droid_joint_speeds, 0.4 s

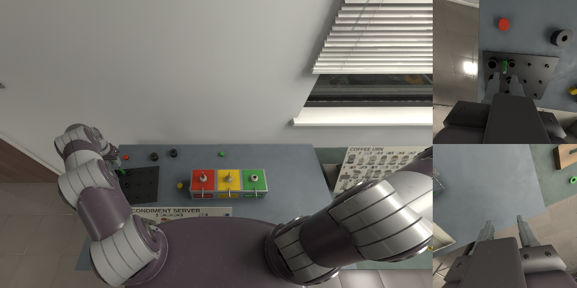R joints 65 19 47 108 2 5 -51, 178 -438 984, 1 -1 -100, -28 -96 0, 52. L joints 38 73 17 47 0 44 -37, 471 507 908, -1 -1 -100, 1 -100 1, 25. Torso joints 868. Base. Head 0 55. Camera 14 0 1734, 57 0 -82, 0 -100 0

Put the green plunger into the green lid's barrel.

[0.00, 0.00, 0.00, 0.00, 0.00, 0.00, 0.00, 0.45, 0.00, 0.17, -0.04, -0.12, 0.00, -0.01, 0.00, 0.73, 0.000, 0.000, 0.000, 0.000, 0.00, 0.00]
